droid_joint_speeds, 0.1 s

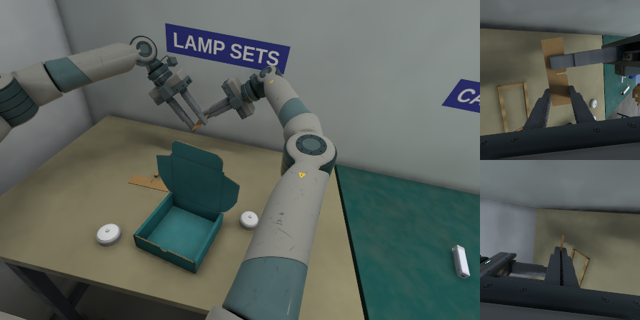R joints 102 18 -99 42 -32 75 -160, 806 -34 163, 1 78 -63, -2 -63 -78, 2. L joints 100 19 -83 63 122 -74 44, 740 -29 164, 1 -65 -76, 0 -76 65, 39. Torso joints 496. Camera 85 -230 585, 77 5 -63, 17 -98 13

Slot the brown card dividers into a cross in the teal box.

[0.00, 0.00, 0.00, 0.00, 0.00, 0.00, 0.00, 1.00, -0.02, 0.02, 0.02, 0.04, 0.01, 0.05, 0.01, 0.59, 0.000]
